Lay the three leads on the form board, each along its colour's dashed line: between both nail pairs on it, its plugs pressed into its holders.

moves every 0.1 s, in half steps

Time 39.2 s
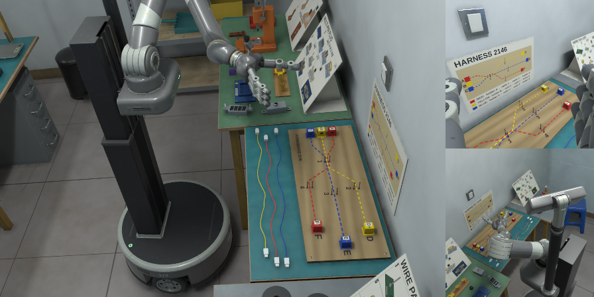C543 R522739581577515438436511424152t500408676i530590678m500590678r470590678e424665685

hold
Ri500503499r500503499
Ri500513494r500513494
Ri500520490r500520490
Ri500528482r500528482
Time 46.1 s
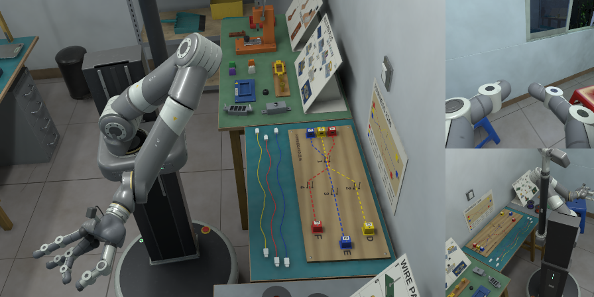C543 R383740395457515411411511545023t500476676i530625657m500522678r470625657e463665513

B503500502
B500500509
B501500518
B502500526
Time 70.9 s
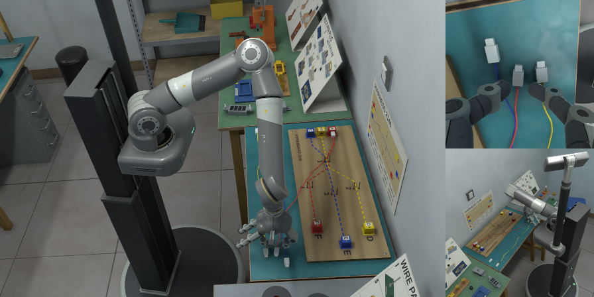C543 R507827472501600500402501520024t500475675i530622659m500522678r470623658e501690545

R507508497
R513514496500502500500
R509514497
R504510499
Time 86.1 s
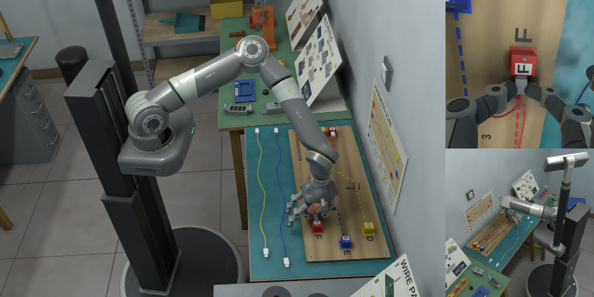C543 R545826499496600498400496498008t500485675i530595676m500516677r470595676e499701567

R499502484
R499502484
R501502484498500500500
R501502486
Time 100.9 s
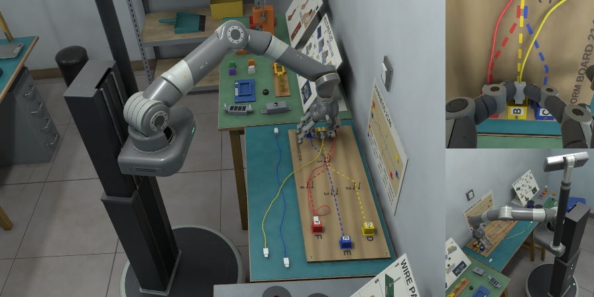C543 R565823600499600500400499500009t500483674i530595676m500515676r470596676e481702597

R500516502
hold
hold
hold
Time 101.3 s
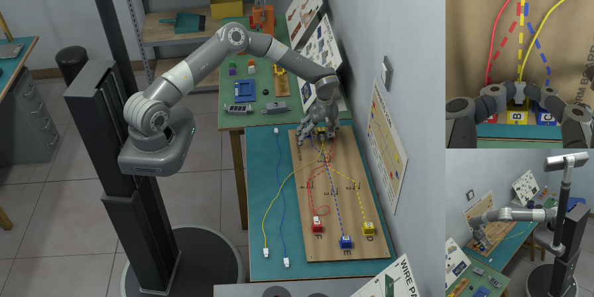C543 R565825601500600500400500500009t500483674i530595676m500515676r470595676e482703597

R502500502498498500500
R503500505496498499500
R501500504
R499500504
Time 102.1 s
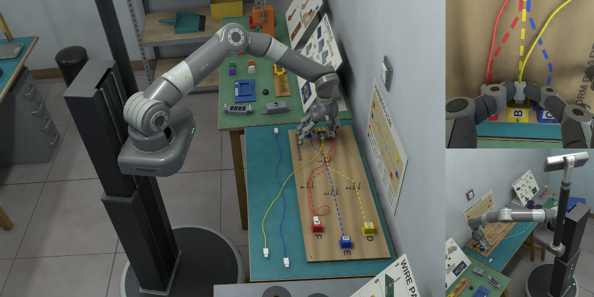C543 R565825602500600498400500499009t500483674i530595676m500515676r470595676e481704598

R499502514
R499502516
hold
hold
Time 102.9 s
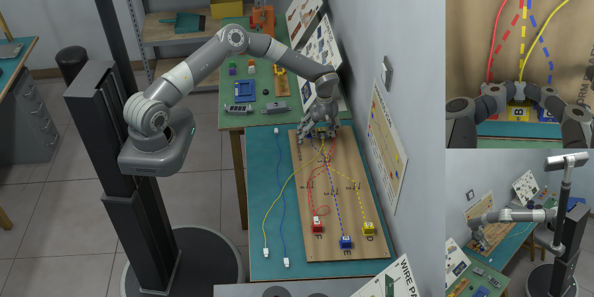C543 R565826603500600498400500499009t500483674i530595676m500515676r470595676e481705598

R498504524
R499506526
R499506528t500533481m500452467
R498506522
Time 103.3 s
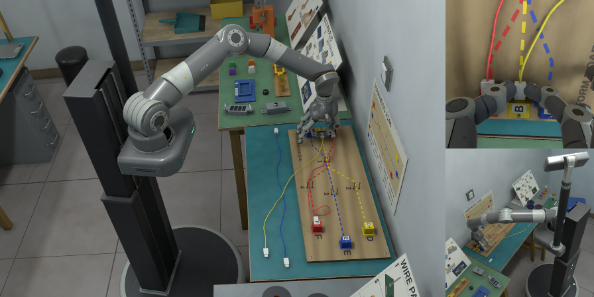C543 R565826604500600497400500500009t500483674i530595676m500515676r470595676e481706599

hold
hold
R499504514t500529485m500457474r500499501
R499502506t500525487m500462478
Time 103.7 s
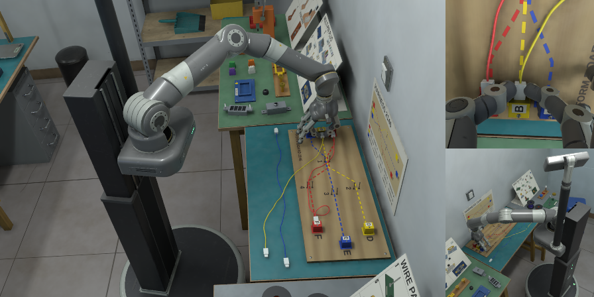C543 R565826604500600498400500499009t500483674i530595676m500515676r470595676e481706599

R498500500t500523489m500465481
R497500493t500521490m500468483r500499500
R497500493t500520491m500470484
Rt500519492m500471486
R499500494t500519492m500472487
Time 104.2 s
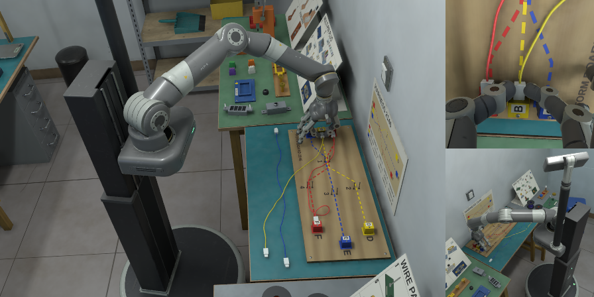C543 R565825604500600498400500499010t500482675i530595676m500515677r470594676e481705598

Rt500518492m500473487
R500500500500500500500m500474487 B500500500
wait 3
Rt500516493m500477489
Rt500507497m500490496
Rt500499500m500501500
Rt500498500m500502500
Rt500497500m500502500
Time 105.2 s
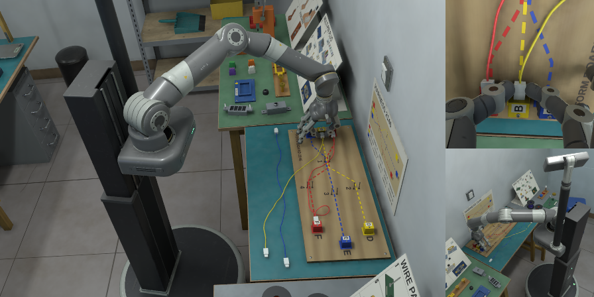C543 R565825604500600498400500499014t500480675i530595676m500518677r470594676e481705598

Rt500497500m500502500
Rm500502500
Ri500502499r500502499
R500498498t500498500i500515492m500502500r500515492
R499482496i500520489m500502501r500520489
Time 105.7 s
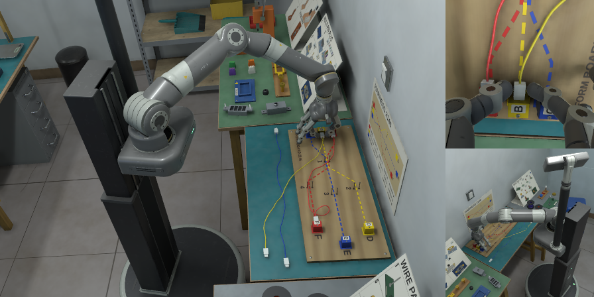C543 R565825604500600498400500499019t500478675i530602672m500520677r470601673e481705598

R499462492t500498501i500517490m500502501r500520488
R490452478503500496500i500515490r500517488
R476456455508502491500i500512491m500501500r500512491
R465464437515504484500t500499500
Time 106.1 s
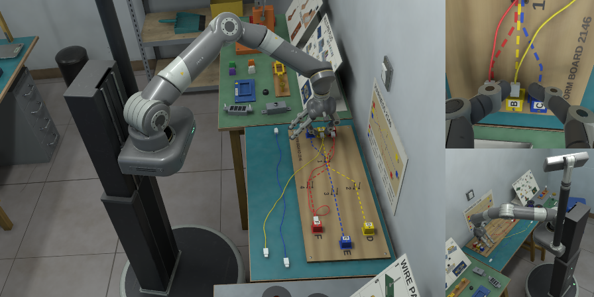C543 R562815597506600503400506500023t500476676i530622660m500522678r470622659e477694598

R459472425518504481500i500504496m500501500r500504497
R455476421518502481500i500502498
R457480421516502480500r500501499
R457482423515504482500i500504496e500418411
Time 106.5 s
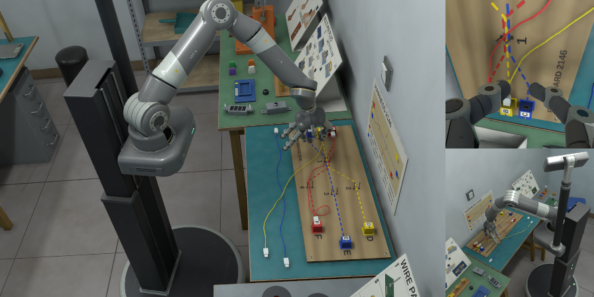C543 R553811580521596516402521504024t500475676i530622660m500522678r470624658e474673587

R457482425513502484500
R460482428513502484500
R460486428513502486500r500502498
R456490419512500488500i500503497
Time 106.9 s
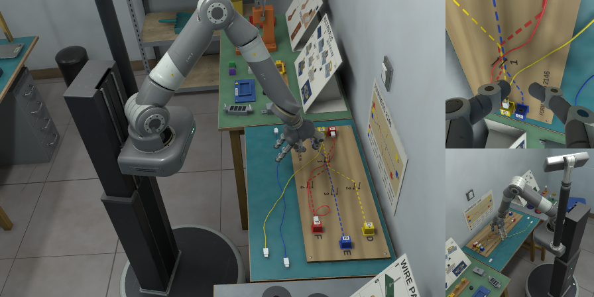C543 R545807564533591525405531509024t500475676i530622660m500522678r470623659e474660566

R451492410510500492500
R450496406507500495500
R450500406r500503497
R452504406502498498500
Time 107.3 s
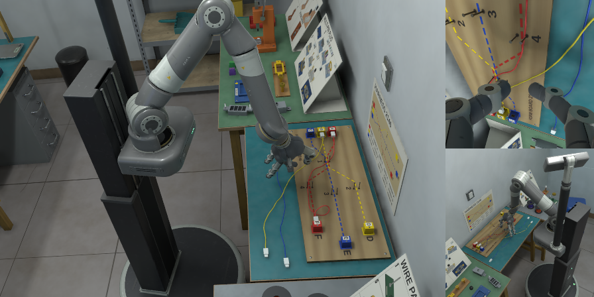C543 R534806543536589529407534511024t500475676i530621660m500522678r470623659e475656554

R452502406502500500500i500503497
R452502406
R452504406502500502500
R452508408499498504500i500503497
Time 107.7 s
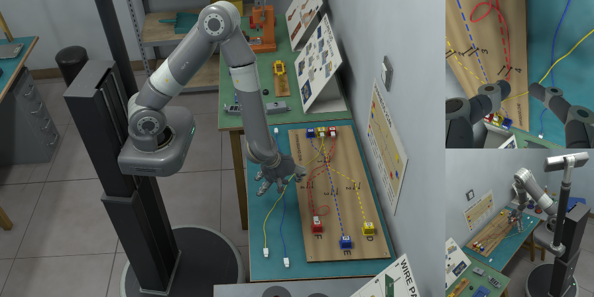C543 R524807522536589530407534511024t500475676i530620661m500522678r470622659e478657542

R452512408497498508500
R452514408492498511500
R453518408487498514500i500503497e521520485
R455524409482498519500e527528499
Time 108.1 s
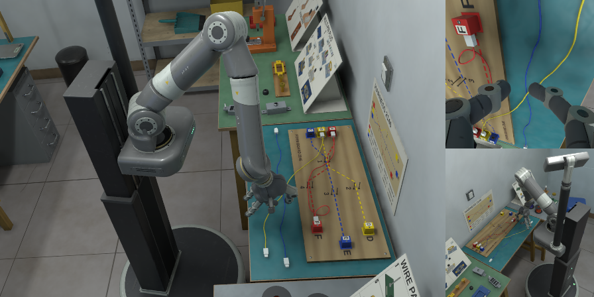C543 R513810502527593524404526507024t500475676i530618662m500522678r470622659e482660535

R459526413480498521500i500503497e530532505
R459528413480498523500i500503497
R459528413477496524500i500503497
R461528414478496522500
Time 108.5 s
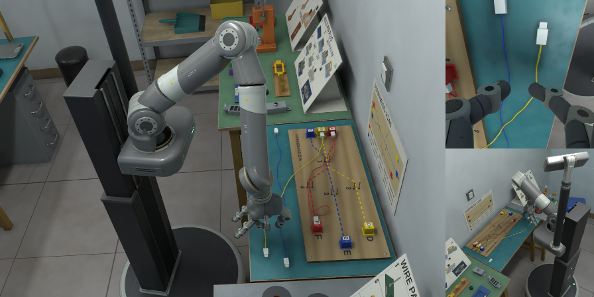C543 R503817482511599510401511502024t500475676i530616665m500522678r470622659e489668535

R465528425480498521500i500505496
R473534444485498516500i500506495
R486540467490498508500
R492540486i500505496
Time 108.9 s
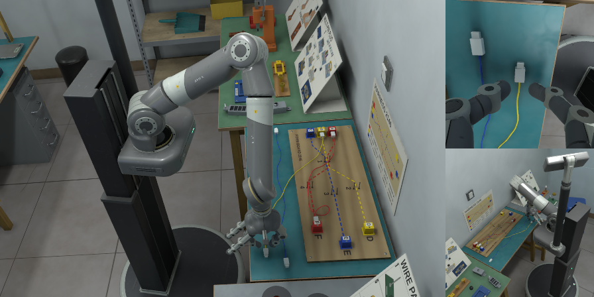C543 R498825471501600501400501500024t500475676i530619662m500522678r470622659e496678534

R498532498i500505496
R500516502i500505496
Ri500503497
hold
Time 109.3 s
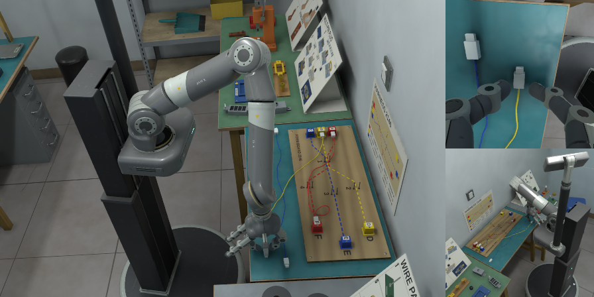C543 R498828471501600501400501500024t500475676i530623658m500522678r470622659e497681532

Ri500502498
R500502500
R500504500500500502500
R500506500
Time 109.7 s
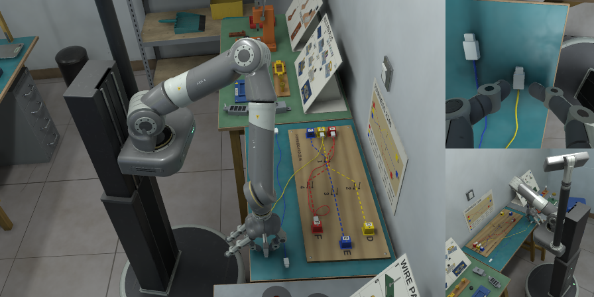C543 R498828471501600501400501500024t500475676i530625657m500522678r470622659e498682533

R500508500498500500500
R500510500498498500500
R498508500
R500508500
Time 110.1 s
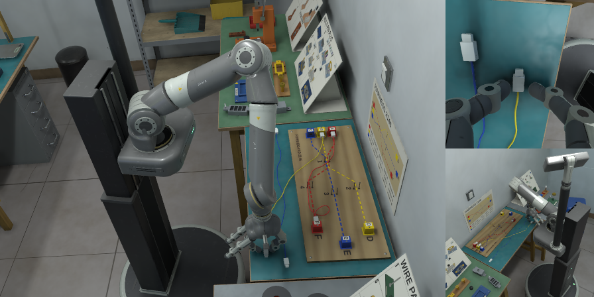C543 R498830471501600500400501499024t500475676i530625657m500522678r470622659e498683533

R500508500
R500508500
R500500500
hold
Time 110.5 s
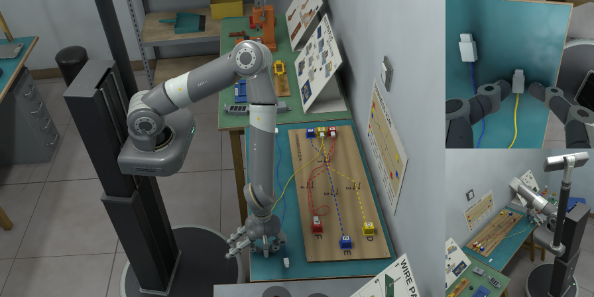C543 R498831471501600500400501499024t500475676i530625657m500522678r470622659e498684532

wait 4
Rt500503500m500496500r500502498
R500502500t500504500
Rt500504500m500495500
Rt500504500m500495500
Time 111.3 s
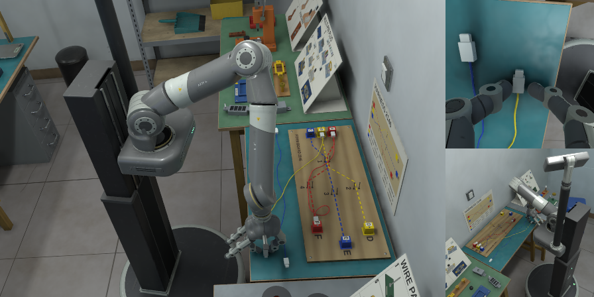C543 R498831471500600500400500499020t500478676i530625657m500521678r470621660e498684532

Rt500504500m500495500
R504500501t500504501m500494500
R504482501t500504500
R502460500t500501500m500498499
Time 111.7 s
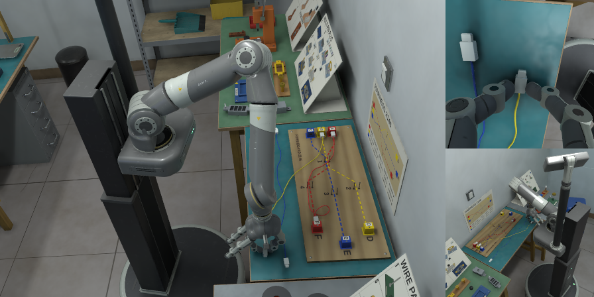C543 R498829471500600500400500499013t500481676i530625657m500518679r470621660e498682533

R504444501498500498500t500505497i500497502m500491496r500502498
R510436502496500497500t500510495i500493506m500483492r500498502
R522422504494500497500t500514494i500493506m500478490r500494505
R528408505493500495500i500492506r500492506
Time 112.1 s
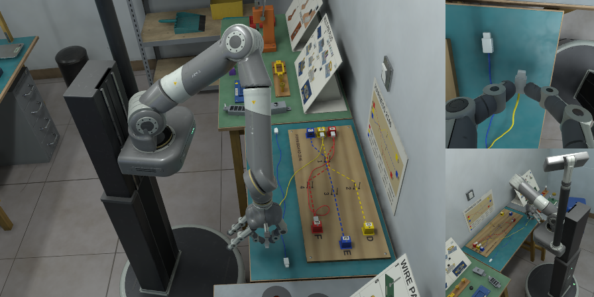C543 R501815472503600497400503499010t500482675i530619661m500516677r470619662e491672539

R531400508491500492500i500492506r500492506
R531400506491498494500i500492506m500481492r500493505e449448558
R531400506493498495500i500492505r500493505e449456556
R533400506493498495500i500492505r500494504
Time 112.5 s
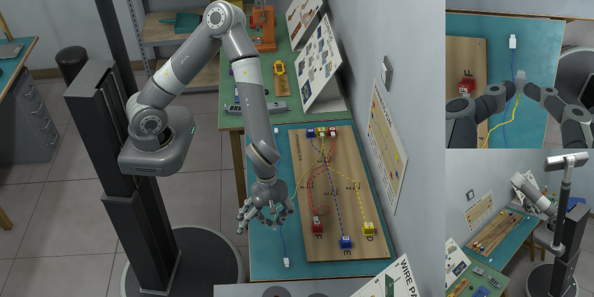C543 R508793473508599491400508498010t500482675i530610668m500515677r470610669e480659551

R533398506491498492500i500492505
R533398506491500492500i500492505r500499500
R537400509491500494500i500492505r500499500
R543404510491498494500i500494503r500498501
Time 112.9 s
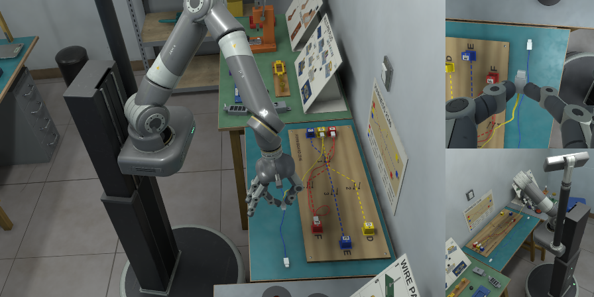C543 R515770475514598485401513497010t500482675i530601674m500515677r470606671e467651560

R553410512493498495500i500497501r500495503
R563414513493498495500
R572420517492498497500i500498500
R578428520494498497500t500514494i500497501
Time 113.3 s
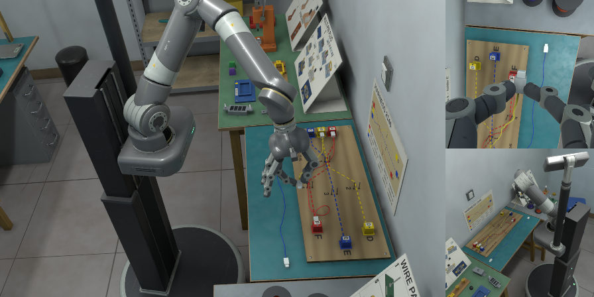C543 R528751478518596479402517494010t500482675i530597675m500515677r470601674e461650567

R584434521494498497500
R586442518495498495500
R587462514497498495500
R586484507499498496500
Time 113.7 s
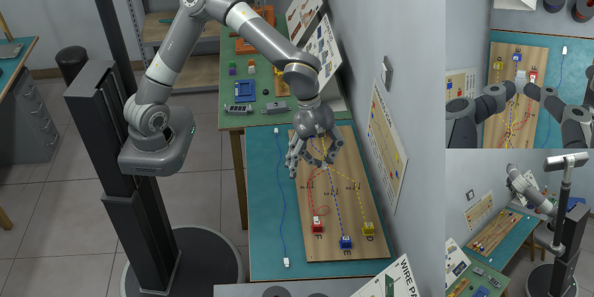C543 R546739482520595476402519493010t500482675i530595676m500515677r470601674e466654568

R571496503499498496500
R547500500501498496500
R520498502
hold
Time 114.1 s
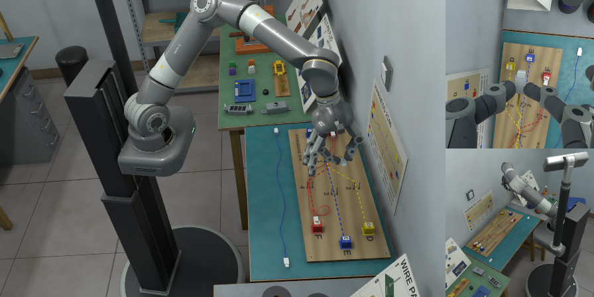C543 R558738483522595477402521492010t500482675i530595676m500515677r470601674e472657566

R500500500
hold
hold
hold
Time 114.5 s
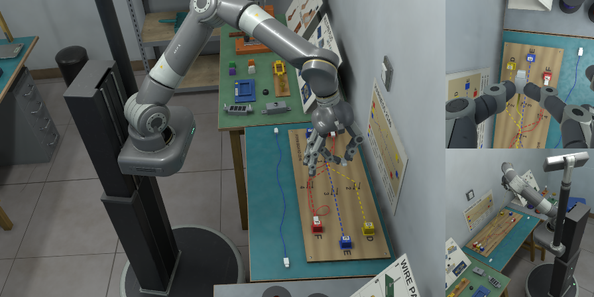C543 R558738483523595477403521492010t500482675i530595676m500515677r470601674e471657566

hold
hold
hold
hold
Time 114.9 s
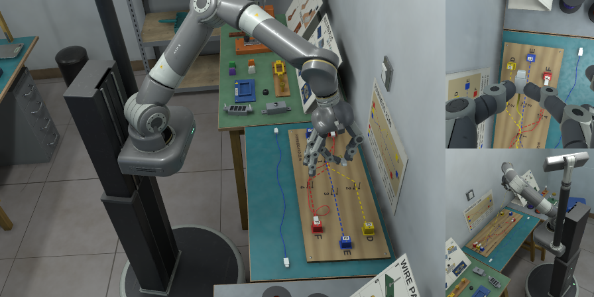C543 R558738483523595477403521492010t500482675i530595676m500515677r470601674e471657566

hold
hold
R498500500
R486502499
R474504499500498498500
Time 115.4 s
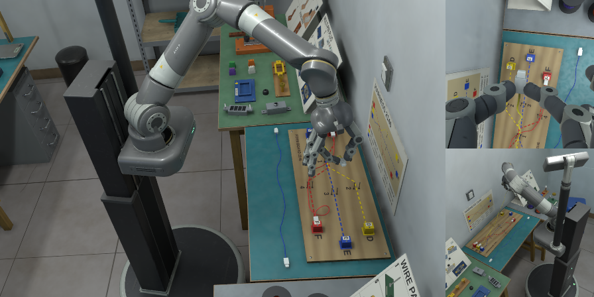C543 R556739483522595477403521492010t500482675i530595676m500515677r470601674e471657566

R473512503
R480522511500498500500
R489528514
R491528515
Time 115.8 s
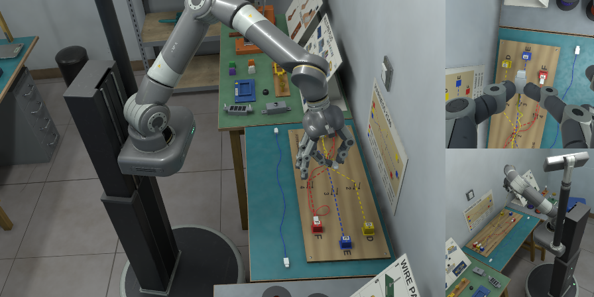C543 R552743485524594477403522490010t500482675i530595676m500515677r470601674e468655569

R493528515500502500500
R499530514502506498500
R512524510505512497500
R523518506507520495500
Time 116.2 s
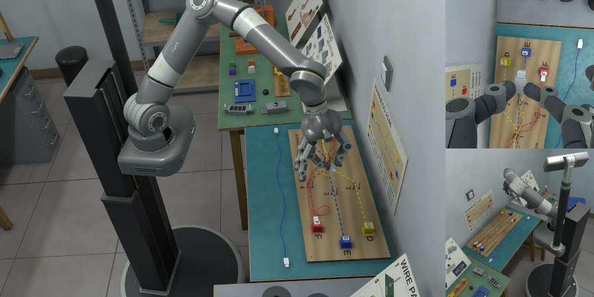C543 R552749488524595478403523495010t500482675i530595676m500515677r470601674e469657571

R532516504509524494500
R534514502509526494500
R536516504509526494500m500482493
R536514504509526494500
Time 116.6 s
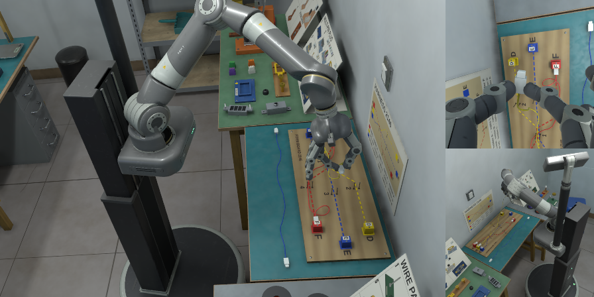C543 R560752489524595479405527516010t500483675i530595676m500515677r470601674e475662570

R536514504509526494500
R536514504509526494500
R536516504510526492500
R536516504510526492500
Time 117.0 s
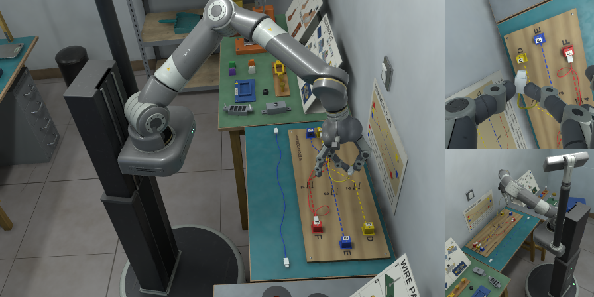C543 R567755490524595481411529534010t500483675i530595676m500516678r470601674e480667568

R534514504509526494500
R534514504509526494500
R536514504510526492500
R536514504510526492500
